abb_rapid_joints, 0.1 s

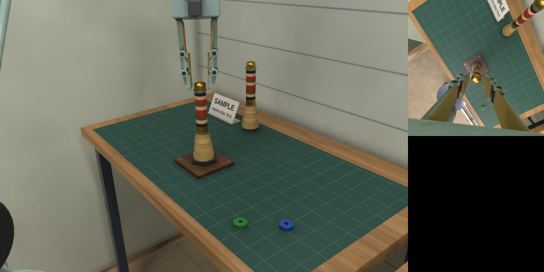R joints 65 20 105 0 55 -28, 315 -615 1059, 0 0 -100, -61 -80 -1, 43. Torso joints 8. Camera -501 -74 1343, 75 -50 -42, -57 -82 -4
MoveAbsJ [65.3,20.2,104.8,0.4,55.0,-28.3], vmax, fine, tool0;
g_MoveTo 43.3;
Set_torso [7.7];

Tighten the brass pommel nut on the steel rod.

MoveAbsJ [65.3,20.3,104.7,0.3,55.2,-48.2], vmax, fine, tool0;
